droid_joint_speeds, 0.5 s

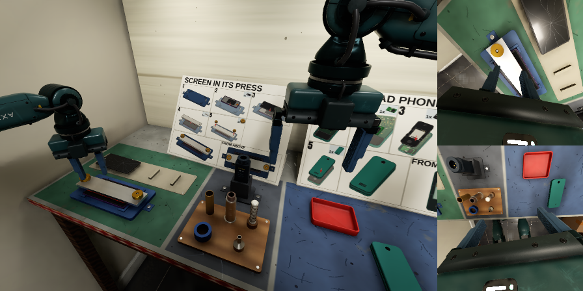R joints 120 29 -92 98 -62 98 -109, 407 -89 227, 0 0 -100, 0 -100 0, 110. L joints 112 68 -111 88 -82 89 -128, 472 434 73, 1 0 -100, 55 -83 1, 42. Torso joints 264. Base. Camera 118 16 415, 84 15 -52, 18 -98 0

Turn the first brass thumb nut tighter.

[0.00, 0.00, 0.00, 0.00, 0.00, 0.00, 0.00, 0.00, 0.08, -0.23, -0.08, 0.53, 0.07, -0.13, 1.82, 0.62, 0.000, 0.000, 0.000, 0.000]
